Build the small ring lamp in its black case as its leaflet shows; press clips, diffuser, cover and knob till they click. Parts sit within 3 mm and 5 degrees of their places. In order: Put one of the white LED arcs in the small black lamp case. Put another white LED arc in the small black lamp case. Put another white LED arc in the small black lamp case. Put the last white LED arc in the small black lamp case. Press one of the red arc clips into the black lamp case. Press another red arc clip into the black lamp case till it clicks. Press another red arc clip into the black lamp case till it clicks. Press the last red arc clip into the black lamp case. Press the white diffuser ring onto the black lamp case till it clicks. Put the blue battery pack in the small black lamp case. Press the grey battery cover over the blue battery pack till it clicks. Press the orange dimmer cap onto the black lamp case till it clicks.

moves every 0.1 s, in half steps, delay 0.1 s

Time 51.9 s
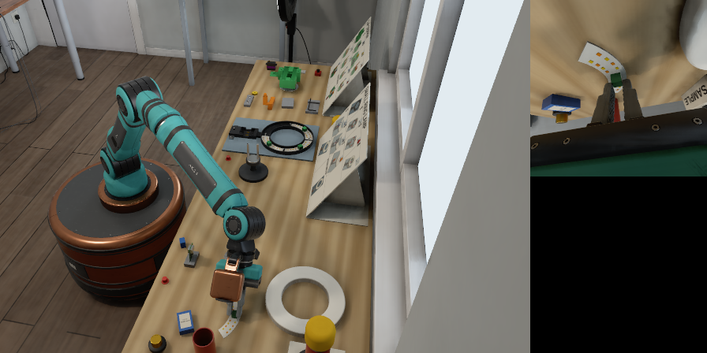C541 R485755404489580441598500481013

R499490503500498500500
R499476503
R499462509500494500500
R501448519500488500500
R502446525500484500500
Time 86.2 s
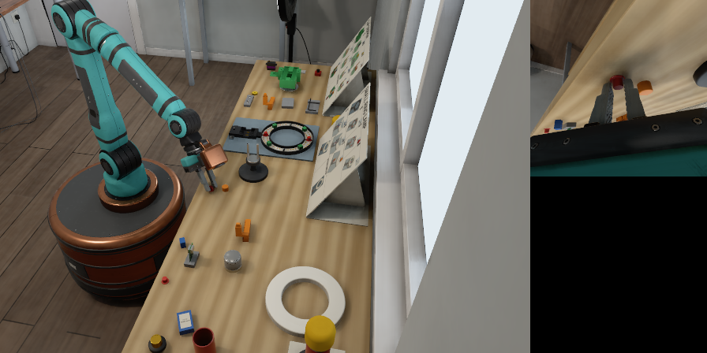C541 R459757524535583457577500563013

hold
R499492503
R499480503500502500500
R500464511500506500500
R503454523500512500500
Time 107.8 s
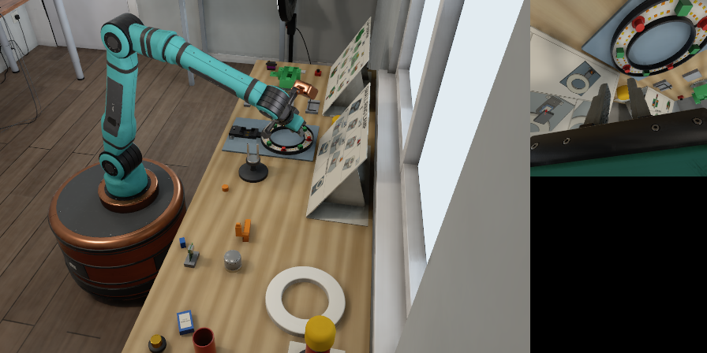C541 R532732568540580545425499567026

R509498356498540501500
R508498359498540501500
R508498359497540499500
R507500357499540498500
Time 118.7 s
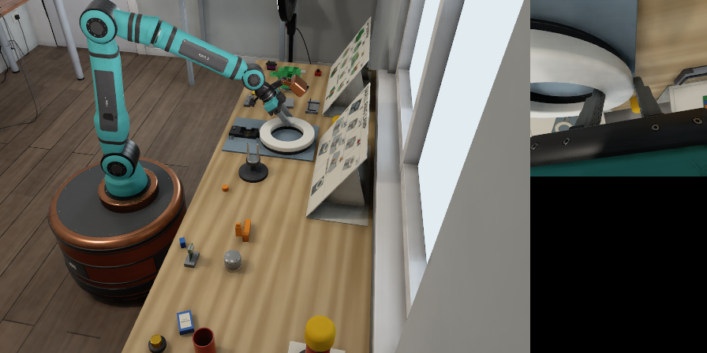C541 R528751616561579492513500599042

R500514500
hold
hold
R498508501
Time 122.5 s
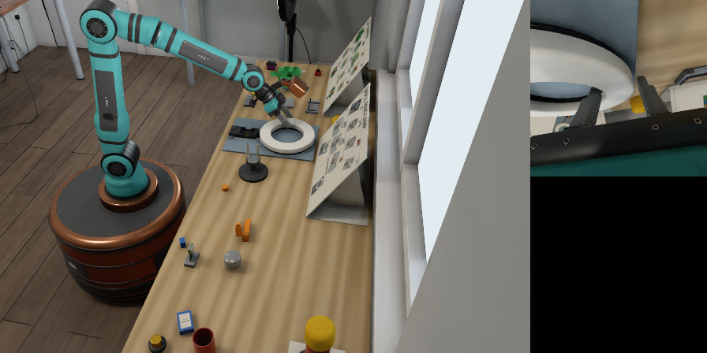C541 R528752616562578493513499599052

R499486498
R499466498500502500500
R494438485500504500500
R484414461500510500500
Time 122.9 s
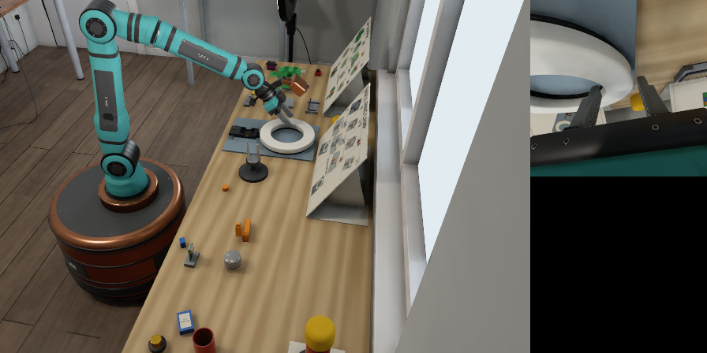C541 R528748615562578492514499599052

R476398434500514500500
R468392416500518500500
R465400402500520500500
R461416388498520501500
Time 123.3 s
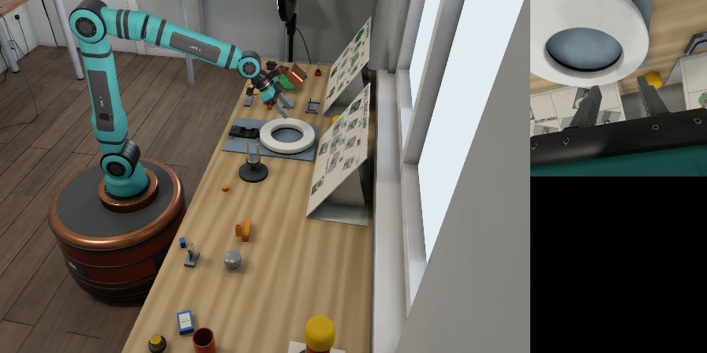C541 R525733605561578488521499598052

R457434377499520503500
R453450368499520503500
R452462364498520501500
R451474362498520501500
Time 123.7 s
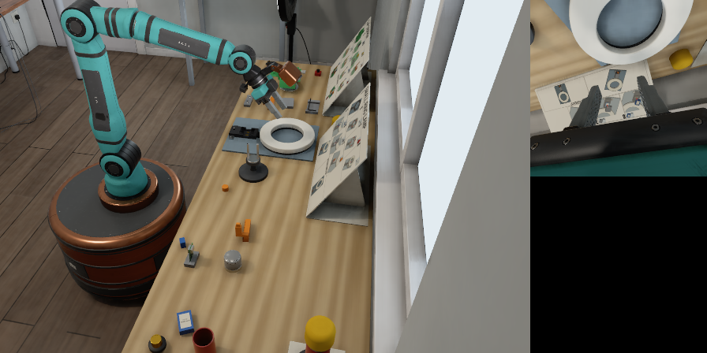C541 R517721582558579480533499594052

R450484361498520501500
R449490359498520501500
R449492359498522501500
R449494359498522501500
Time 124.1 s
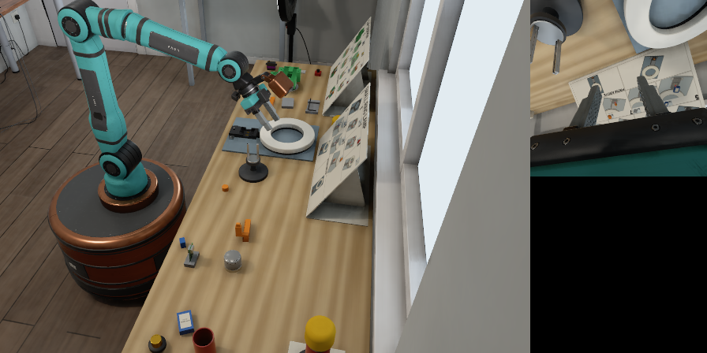C541 R509719558555579474544499590052

R451496358500522500500
R451498358498520501500
R449500359498520501500
R449500359499520503500
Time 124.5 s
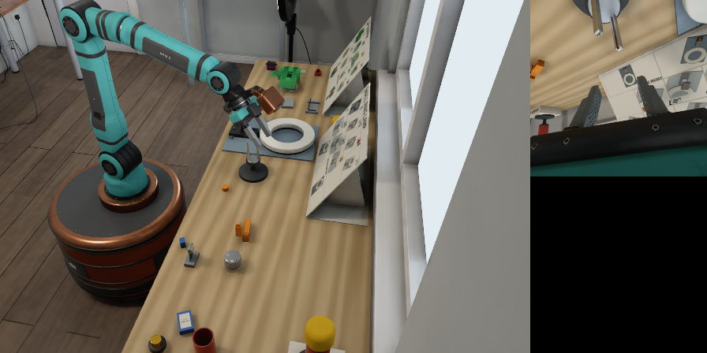C541 R502719537552579468553499585052

R449500359499520503500
R449498359498520501500
R450500361498520501500
R448500361498522501500
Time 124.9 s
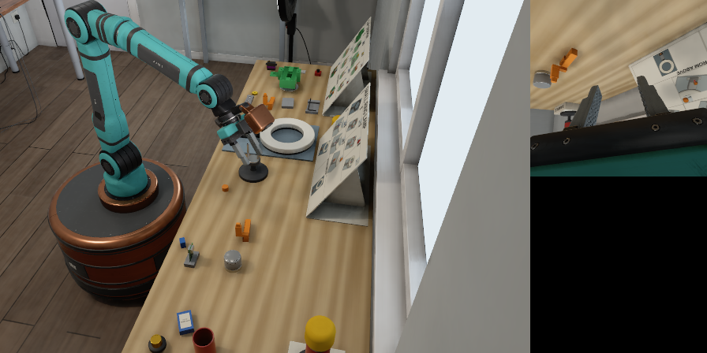C541 R494719514548580463562499578052

R450498361498522501500
R449500359499520503500
R449498359500520500500
R449500359500520500500
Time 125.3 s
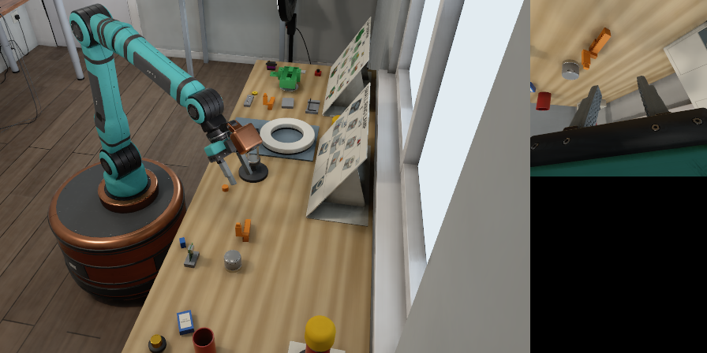C541 R485719487542580457572499570052

R448498359498520501500
R449498359499520503500
R450498361499520503500
R450500361498520501500
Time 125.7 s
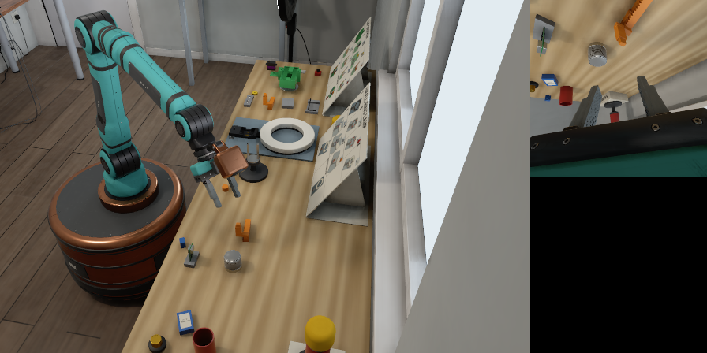C541 R477719463537581453579499561052

R450500361498520501500
R448500359498522501500
R450504361498522501500
R451514362498520501500
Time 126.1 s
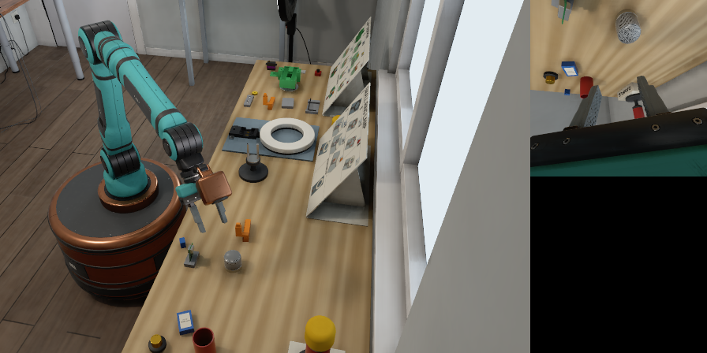C541 R469719440530581449586500551052

R452528366500520500500
R452546371500520500500
R456566380500520500500
R460582391498520501500
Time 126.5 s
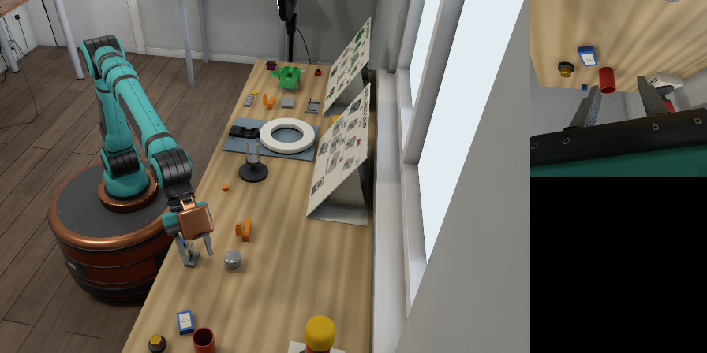C541 R462726418525581447591499541052

R462594401498520501500
R466600410498518501500
R471592428498516501500
R480578450500512500500
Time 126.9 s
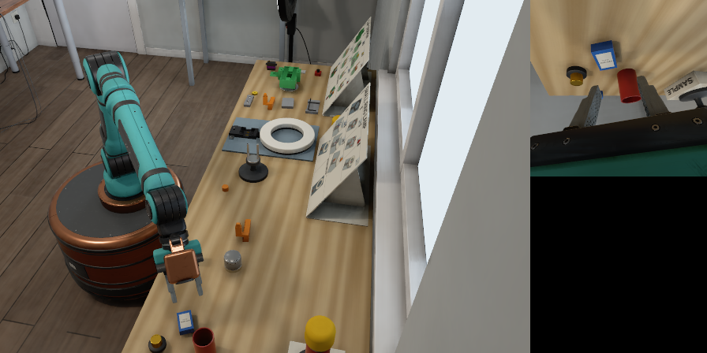C541 R457741403519581444595500532052

R489552472500508500500
hold
hold
R496500501
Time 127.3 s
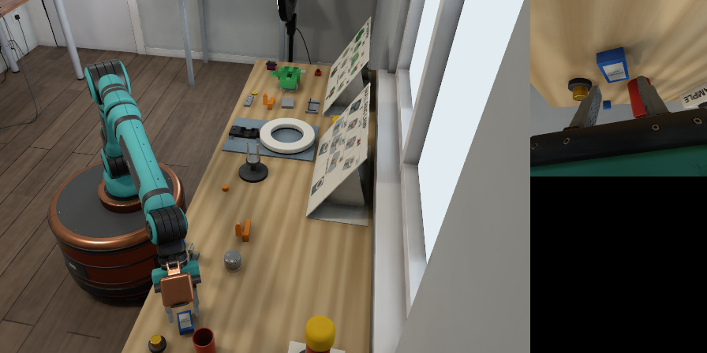C541 R455750398516581444596500528052

hold
hold
R498508501500502500494
R498520501
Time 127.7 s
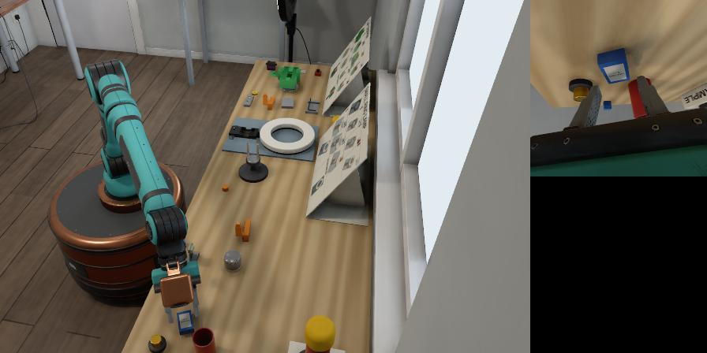C541 R455750398516581444596500528052

R498530501
R499530503
R499518503
R499508503
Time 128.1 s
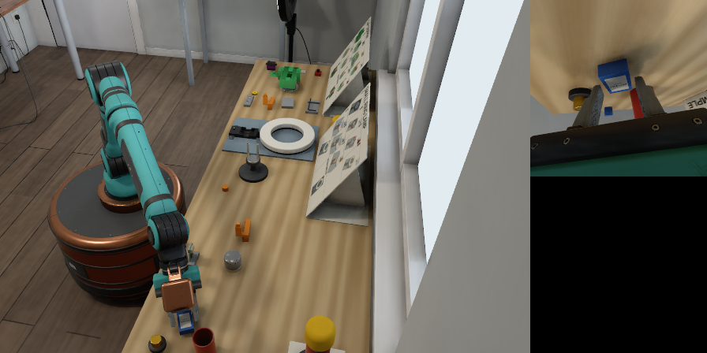C541 R455755398516581444596500527046

hold
hold
hold
R498496501498500501460
R498496501498500501460
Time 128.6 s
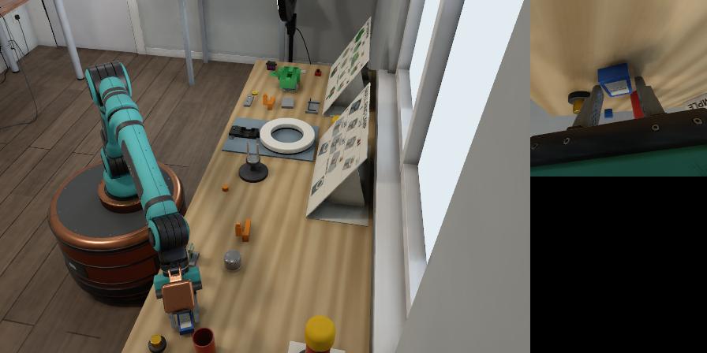C541 R455756398516581444596500527038

R498496501500500500462
hold
R496494501
R497484503
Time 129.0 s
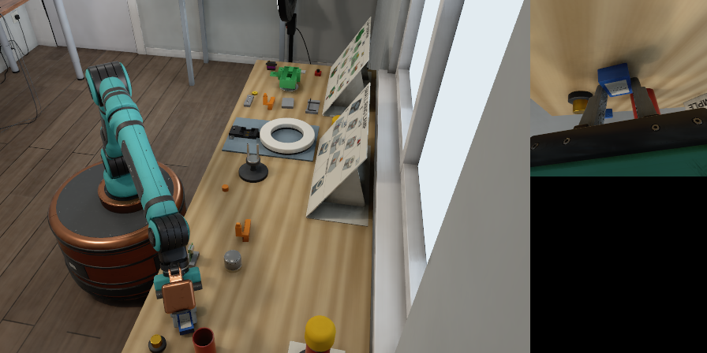C541 R455756398516581444596500527035

R496470506500498500500
R493456516500494500500
R489448526500492500500
R487452531500492500500
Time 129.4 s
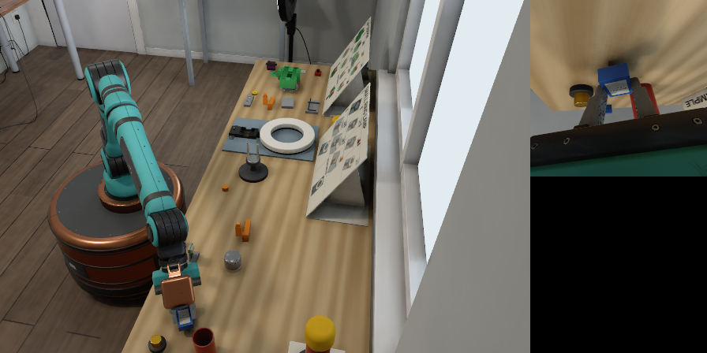C541 R454751400517581444596500529035

R488462529
R491478521500496500500
hold
hold
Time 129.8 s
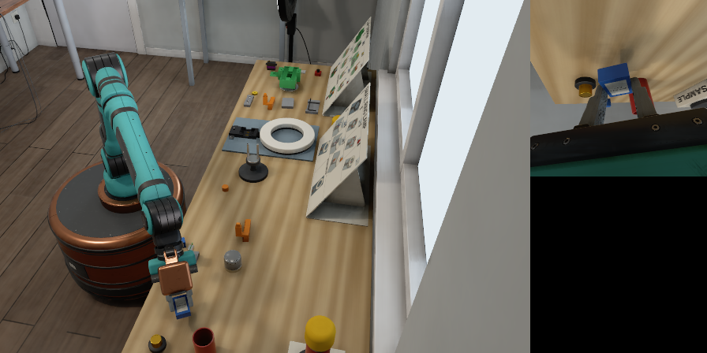C541 R453746403518581445595500532035

hold
hold
R493484516499498498500
R487470533499494498500
R483454565500488500500
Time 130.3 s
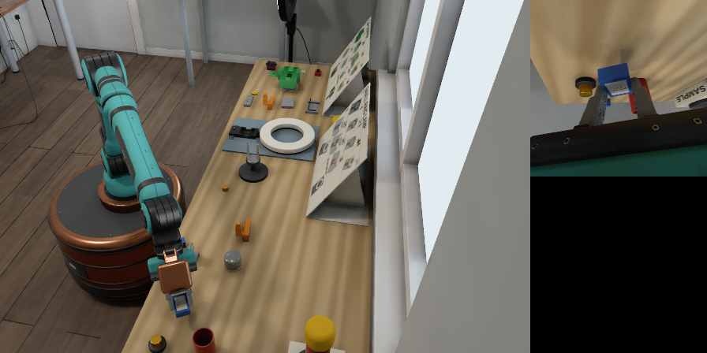C541 R452745405519581445595500533035

R484450593500484500500
R490452619500482500500
R497462633500482500500
R507472640500480500500
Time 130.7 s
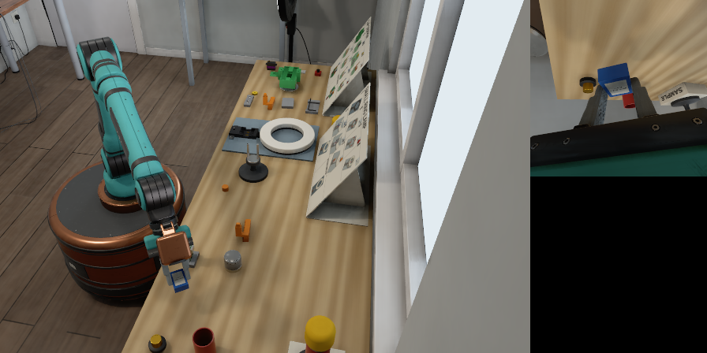C541 R450737423524581446591500542035

R511480640502480499500
R514488641502480499500
R516492642502480499500
R521494643502478499500
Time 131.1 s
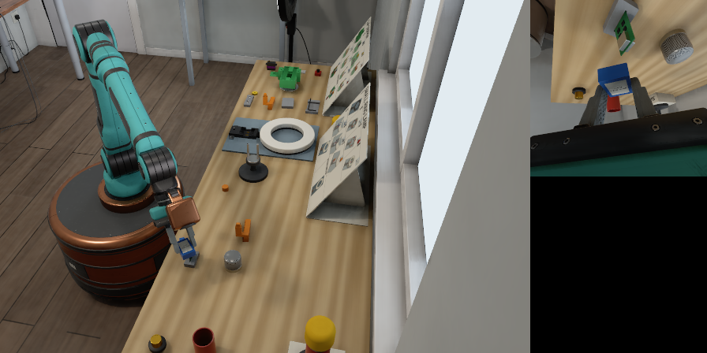C541 R452735443530581449586500551035

R521494643502478499500
R521496643502478499500
R521498643502480499500
R521498643500480500500
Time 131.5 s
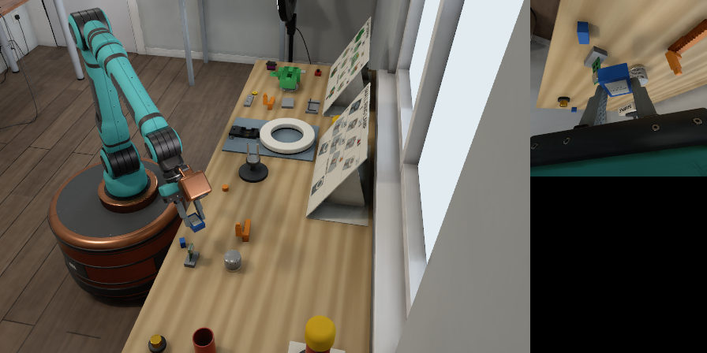C541 R456735470536581454578500562035

R523498642502480499500
R523496642502478499500
R523496642502478499500
R521498643502478499500
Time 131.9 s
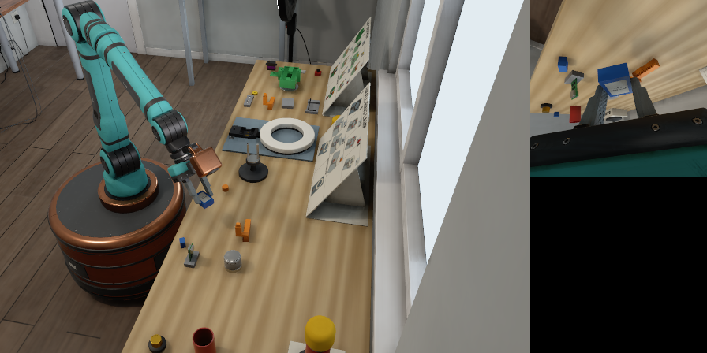C541 R460735491541581458571500570035

R522498644502480499500
R522498644502480499500
R523496644502478499500
R523496642502478499500
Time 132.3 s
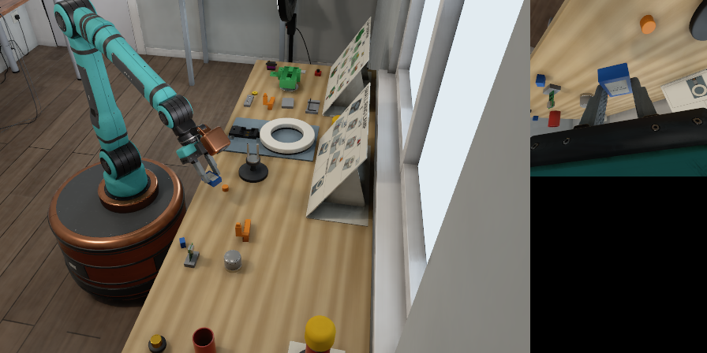C541 R464735518546581463562500579035

R523496642502478499500
R522498644500478500500
R522496644500478500500
R522498644502480499500
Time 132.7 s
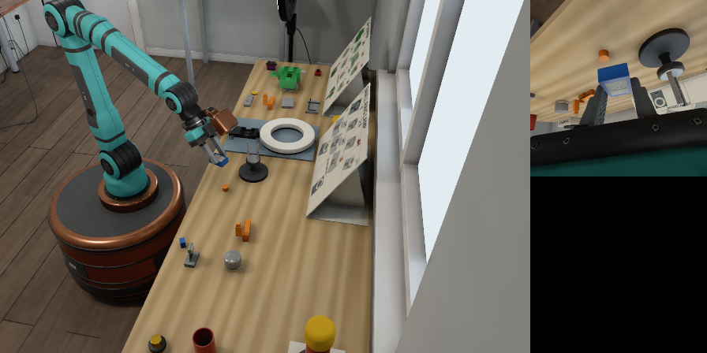C541 R467735538550581468553501585035

R523496644502480499500
R523498644502478499500
R523496644502478499500
R525500643502478499500
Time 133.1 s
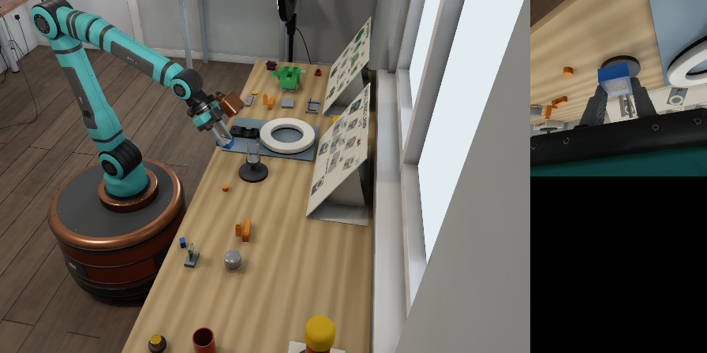C541 R471735562553581474542501591035

R529504641502478499500
R538514636502478499500
R546524630502478499500
R557540615503480501500
